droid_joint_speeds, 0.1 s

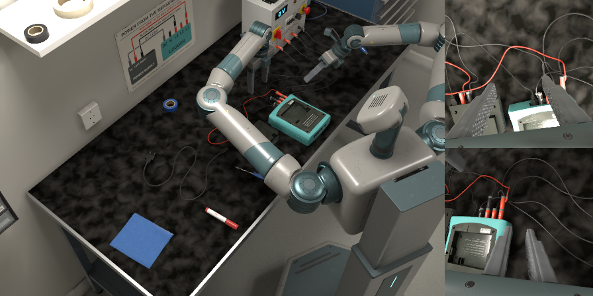R joints 111 47 -105 112 -78 51 -138, 627 -123 121, 27 49 -83, 41 -84 -36, 23. L joints 101 22 -84 82 -82 101 85, 667 94 141, 2 0 -100, 40 -92 1, 76. Torso joints 637. Base. Camera -600 790 1501, 59 -25 -77, -42 -91 -3

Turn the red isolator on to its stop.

[-0.16, 0.04, -0.07, -0.24, -0.91, -0.48, 0.16, 0.80, 0.11, 0.24, -0.02, 0.19, 0.13, 0.07, -0.03, 0.38, 0.008, 0.000, 0.000, 0.00]
